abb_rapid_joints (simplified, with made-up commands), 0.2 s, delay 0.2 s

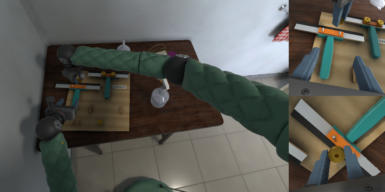R joints 54 11 -73 58 -125 79 -160, 884 16 92, -1 0 -100, -42 91 0, 26. L joints 1 5 -9 104 -150 53 -30, 751 105 144, 68 -46 -57, -57 -82 0, 60. Torso joints 927. Base. Camera 307 61 906, 34 -34 -88, -53 -84 12
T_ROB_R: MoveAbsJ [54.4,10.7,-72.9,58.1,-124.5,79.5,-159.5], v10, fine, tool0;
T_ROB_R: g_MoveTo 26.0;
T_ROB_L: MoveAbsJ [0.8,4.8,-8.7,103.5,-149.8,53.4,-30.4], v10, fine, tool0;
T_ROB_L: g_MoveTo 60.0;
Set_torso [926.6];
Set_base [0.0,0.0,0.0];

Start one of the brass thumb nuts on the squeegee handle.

T_ROB_R: MoveAbsJ [56.7,2.9,-74.3,45.5,-123.6,75.8,-168.3], v300, fine, tool0;
T_ROB_R: g_MoveTo 0.2;
T_ROB_L: MoveAbsJ [4.1,2.9,-9.3,90.6,-148.9,44.5,-34.4], v300, fine, tool0;
